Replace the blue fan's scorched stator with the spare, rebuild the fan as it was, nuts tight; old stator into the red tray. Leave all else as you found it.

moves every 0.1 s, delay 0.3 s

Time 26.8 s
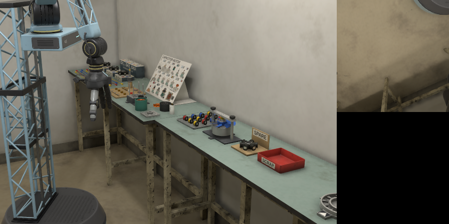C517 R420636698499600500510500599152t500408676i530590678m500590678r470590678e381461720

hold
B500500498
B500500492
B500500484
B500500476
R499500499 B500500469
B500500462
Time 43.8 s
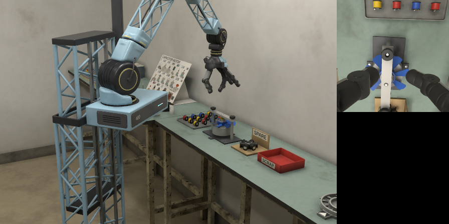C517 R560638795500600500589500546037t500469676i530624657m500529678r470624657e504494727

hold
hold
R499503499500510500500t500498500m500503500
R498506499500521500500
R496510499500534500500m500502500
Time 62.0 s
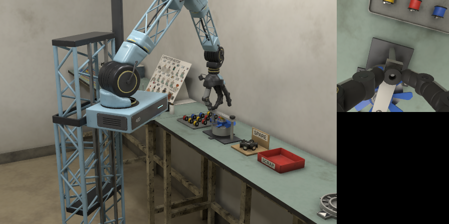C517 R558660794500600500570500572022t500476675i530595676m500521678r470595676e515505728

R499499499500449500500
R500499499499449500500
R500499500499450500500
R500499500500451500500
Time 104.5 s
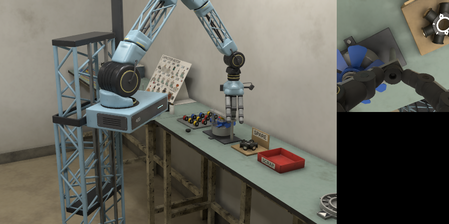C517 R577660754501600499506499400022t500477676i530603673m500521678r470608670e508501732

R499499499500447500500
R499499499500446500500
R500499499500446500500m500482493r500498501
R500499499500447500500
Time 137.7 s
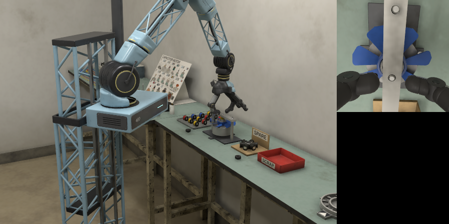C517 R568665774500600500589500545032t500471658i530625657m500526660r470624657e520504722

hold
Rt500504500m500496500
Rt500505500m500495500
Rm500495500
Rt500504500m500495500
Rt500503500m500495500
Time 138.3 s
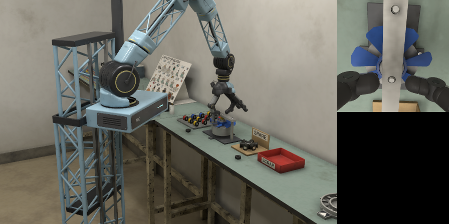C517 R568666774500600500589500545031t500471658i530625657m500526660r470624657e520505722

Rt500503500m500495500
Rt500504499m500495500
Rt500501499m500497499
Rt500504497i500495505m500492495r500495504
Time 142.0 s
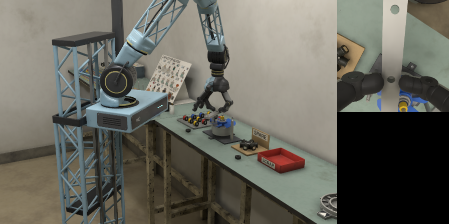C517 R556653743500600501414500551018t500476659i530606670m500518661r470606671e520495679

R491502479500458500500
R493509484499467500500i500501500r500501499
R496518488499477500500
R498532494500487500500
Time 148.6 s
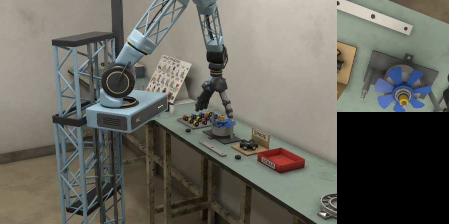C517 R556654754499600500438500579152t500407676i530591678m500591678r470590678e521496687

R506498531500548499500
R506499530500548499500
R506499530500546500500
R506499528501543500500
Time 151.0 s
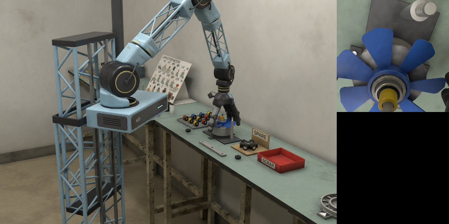C517 R568682775500600500577500563152t500411677i530588679m500587679r470588679e528514726

R500500500
hold
Rt500502500i500498500m500498500r500497500
Rt500505500i500494500m500495500r500494500
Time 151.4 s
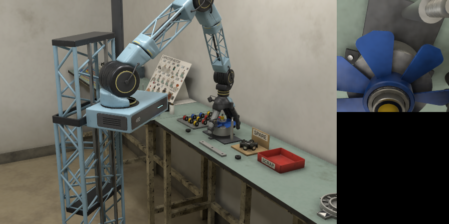C517 R568686775500600500577500563152t500411676i530587678m500587678r470588678e530517728

Rm500495500
Rt500504500i500495500m500495500r500495500
Rt500503500i500495500m500495500r500495500
Rt500503500i500495500m500495500r500495500
Rt500503500i500495500m500495500r500495500
Rt500503500i500495500m500495500r500495500
Rt500503500i500495500m500495500r500495500
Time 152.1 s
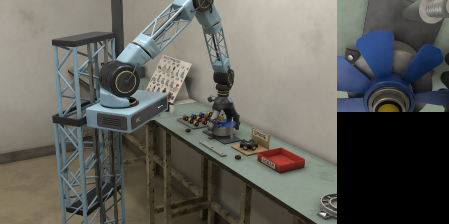C517 R568686775500600500577500563140t500416676i530579678m500579678r470579678e530517728

Rt500504500i500495500m500495500r500495500
Rt500504499i500495500m500495500r500495500
Rt500504499i500495500m500501500r500495500
Rt500504499i500495500r500495500
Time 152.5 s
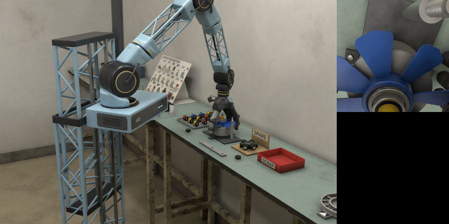C517 R568686775500600500577500563130t500420676i530573678m500573678r470573678e530517728

Rt500504500i500495500r500495500
Rt500505500i500495500r500494500
Rt500505500i500495500r500494500
Rt500505500i500495500r500494500
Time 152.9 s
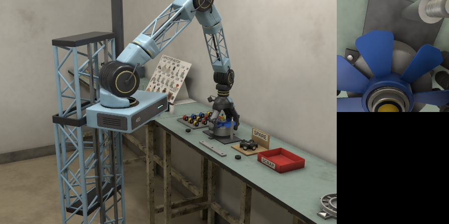C517 R568686775500600500577500563124t500425676i530567678m500572678r470567678e530517728

Rt500499500i500495500r500494500
Ri500494500r500494500
Ri500494500r500494500
Ri500495500r500494500
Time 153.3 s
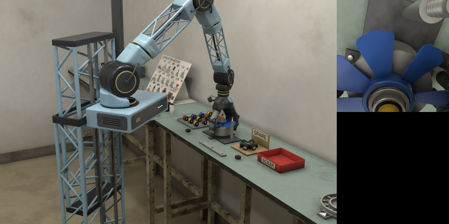C517 R568686775500600500577500563121t500429676i530561678m500573678r470561678e530517728

Ri500495500r500495500
Ri500495500r500495500
Ri500495500r500495500
Ri500495500r500495500
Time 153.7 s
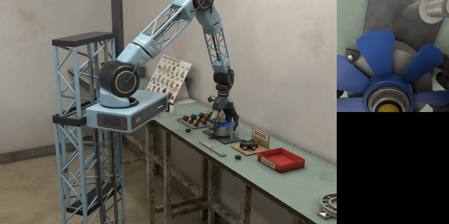C517 R568686775500600500577500563123t500427676i530555678m500574678r470554678e530517728

Ri500495500r500495500
Ri500495500r500495500
Ri500495500r500500501
Ri500495500r500501500
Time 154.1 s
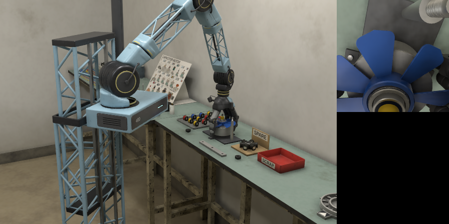C517 R568686775500600500577500563123t500427676i530550678m500574678r470548678e530517728

Rt500512501i500498500m500497501r500498500
Rt500522501i500494500m500492502r500492499
Rt500531500i500489499m500486502r500487499
Rt500529498i500487498m500485501r500486498
Rt500528498i500485498m500484501r500484498
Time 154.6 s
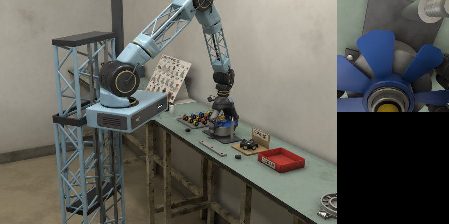C517 R568686775500600500577500563122t500428676i530546678m500574678r470547678e530517728

R500498500i500484497m500487501r500483497
R500491500m500489501
R501482500
R501474500
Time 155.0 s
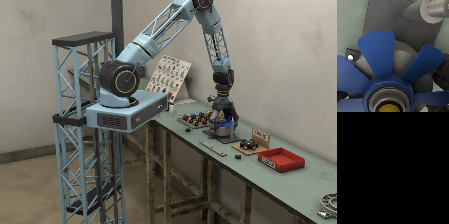C517 R568686775500600500577500563108t500437676i530545678m500568678r470546678e530517728

R500470500
R500462500
R500457500
R500453499
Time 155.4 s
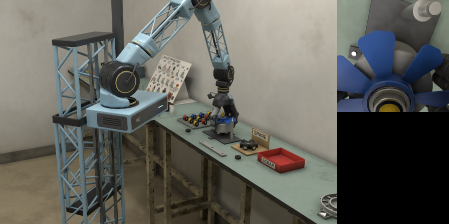C517 R568680775500600500577500563107t500437676i530545678m500568677r470546678e528514726

R501456498
R506466491
R512475481500501500500
R521485469500502500500
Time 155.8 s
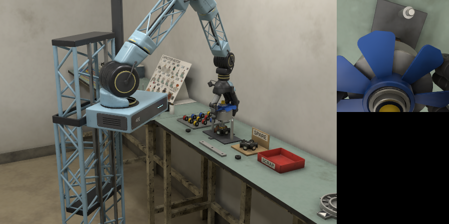C517 R568662775501600500577499563107t500437676i530545678m500567677r470546678e521505720

R527493460500503501500
R531498455
R532500454500502500500
R531499454499503500500
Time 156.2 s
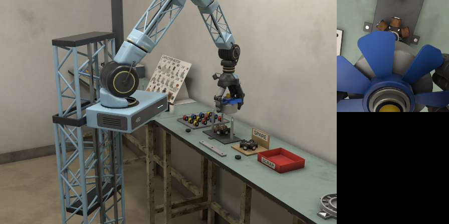C517 R575653765501600500579499562107t500437676i530545678m500567677r470546678e517499712

R531498454
R532499454500502500500
R532499454500503499500
R531499454
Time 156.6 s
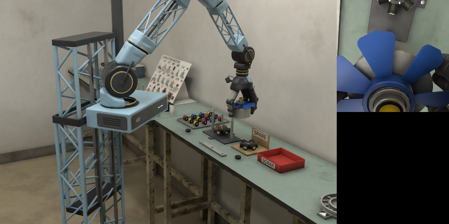C517 R588653746500600500581500559107t500437676i530545678m500567677r470546678e522499701

R531498454500502499500
R532499453500503500500
R532499453499503500500
R531499454499502500500
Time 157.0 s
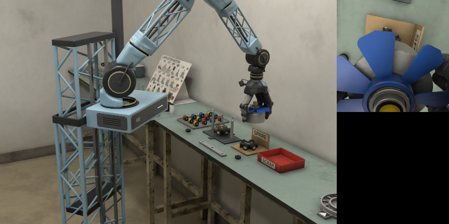C517 R601653726500600500582500557107t500437676i530545678m500567677r470546678e527501691

R531499455500502499500
R532498454500503499500
R531499454
R531499455500502500500
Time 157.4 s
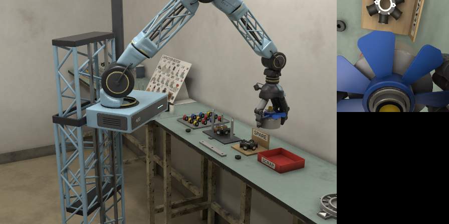C517 R615653706500600500584500554107t500437676i530545678m500567677r470546678e533505681

R531499455500503500500
R532498454
R531499454499502499500
R531499454499503499500
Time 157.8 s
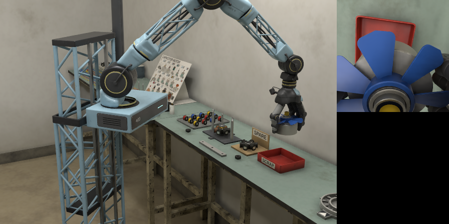C517 R628653687500600501586500551107t500437676i530545678m500567677r470546678e538511671

R531498454
R531499454500502500500
R531500455500503499500
R526507462
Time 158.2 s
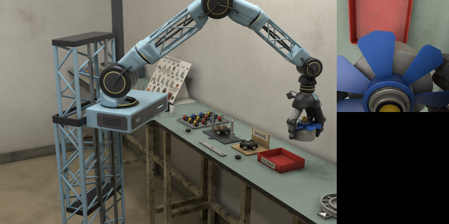C517 R641653667500600500588500547107t500437676i530545678m500567677r470546678e544519662

R519516472
R510529485500501500500
R504539494
R501545500
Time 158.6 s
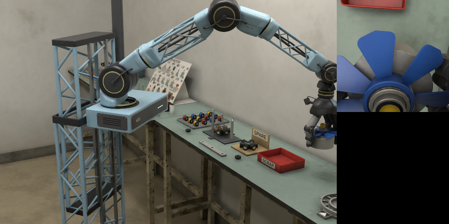C517 R653656650500600500589500545107t500437676i530545678m500567677r470546678e550529654

R500545501
R499541501
R499536500
R499527500
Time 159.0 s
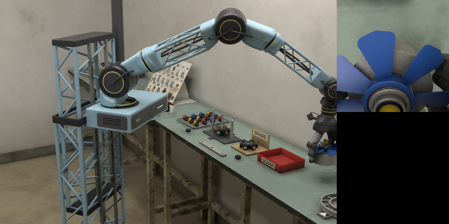C517 R655673647500600501590500544107t500437676i530545678m500567677r470546678e556541651

R500519500
R500513500
R500510500
R500506500
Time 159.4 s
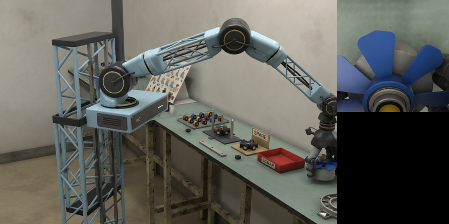C517 R655687647500600500590500544107t500437676i530545678m500567677r470546678e560550651

hold
hold
hold
R499501500t500514500i500492499m500495501r500492499
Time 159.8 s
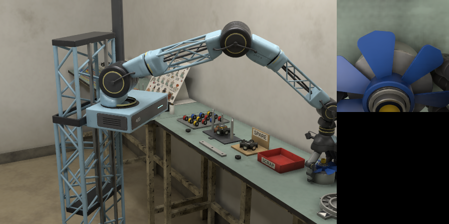C517 R655691647500600500590500544107t500437676i530544678m500567677r470546678e561553651

Rt500499500i500499500m500500501r500499500
Ri500501500m500501500r500501500
hold
Rt500500501i500501500m500499500r500501500
Rt500499500i500501500m500500501r500501500
R500500500t500496500i500505500m500504500r500505500
Rt500494500i500514500m500507501r500513500
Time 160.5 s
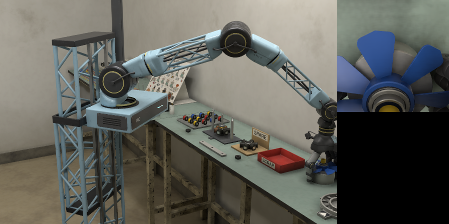C517 R655691647500600501590499544112t500434675i530546678m500570677r470548678e561553651

Rt500490500i500519500m500510500r500520500
Rt500485499i500521500m500511500r500520500
Rt500483498i500517500m500509500r500516500
Rt500482497i500514500m500509500r500512500
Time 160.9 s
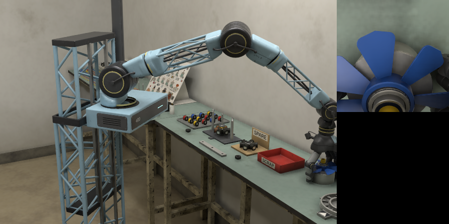C517 R655691647500600500590500544119t500431676i530551678m500574678r470553678e561553651

Rt500489500i500512500r500511500
Rt500495502i500511500r500510500
Rt500500502
Rt500503501
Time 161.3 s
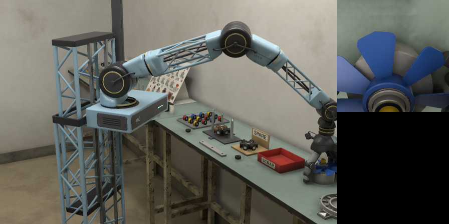C517 R655691647500600500590500544149t500415675i530574678m500587678r470575678e561553651

Rt500503500
Rt500502500
R500495500
R500487500
R500477500
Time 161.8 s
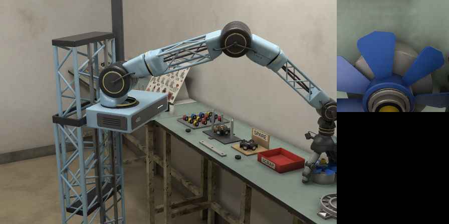C517 R655691647500600500590500544152t500412676i530585678m500590678r470585678e561553651

R499469500m500498501
R499464500
R500463500m500497500
R500468500m500497500
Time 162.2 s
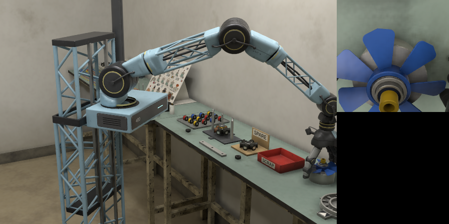C517 R655685647500600500590500544152t500413676i530585678m500590678r470585678e560550651

R500476500m500497500
R500485500
hold
R500499500
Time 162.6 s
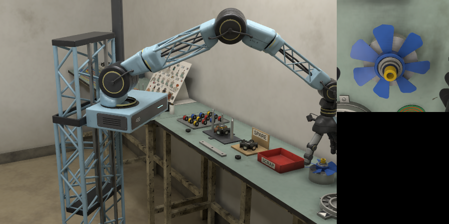C517 R655670647500600500590499544150t500412676i530585678m500586678r470585678e556541652

hold
hold
R500488500t500503500i500497500m500498500r500497500
R499476501t500507500i500493500m500494500r500494500
R496467505t500510500i500490500m500491500r500491500
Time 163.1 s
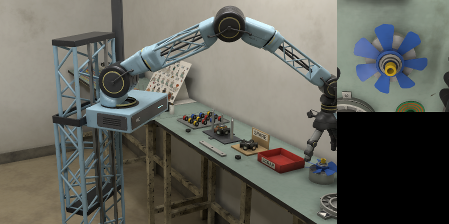C517 R655668647500600500590500544149t500413676i530585678m500585679r470585678e555539652

R491469512t500510500i500490500m500490500r500490500
R483478525t500508500i500490500m500490500r500489500e485474508
R474490537t500506500i500489500m500490500r500490500
R468497546t500506500i500489500m500490500r500489500
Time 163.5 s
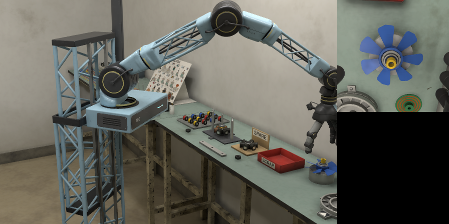C517 R654658648501600500590499544134t500420676i530577678m500577679r470577679e553534652

R464499551t500506500i500489500m500490500r500490500
R462499554t500507499i500496499m500492499r500496499
R462500553t500508500i500496500m500497500r500496500
R463500553t500508500m500497500r500498500
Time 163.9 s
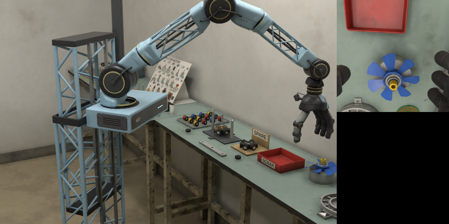C517 R643654665501600500590499544114t500428677i530564678m500565679r470564679e546522658

R463500554t500503500i500495500m500497500r500495500
R462499554t500498500i500499500m500499500r500499500
R462500554t500501500
R462500553t500503500i500500501m500499500r500499500
